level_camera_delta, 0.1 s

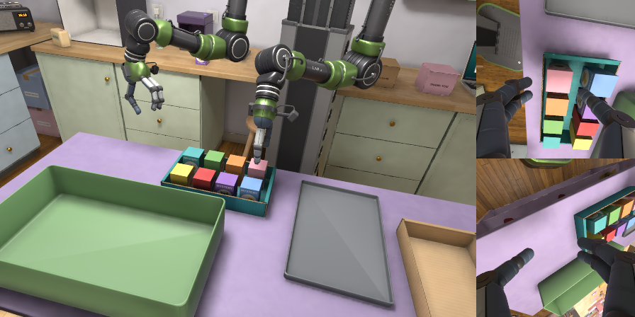R -258 429 876, 28 89 -37, 81 -42 -40, 65, tips 0 -42 141, 12 40 142, -12 40 142. L 88 458 715, 0 100 0, -23 0 -97, 72, tips 0 45 145, 12 -44 147, -12 -44 147. Base. Camera 577, 3 57 82, 100 -6 0

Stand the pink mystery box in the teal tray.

R500500500500500500499t500500501i500500500m500500500 L513449531500500500503t500502500i500498500m500499500 B500500500
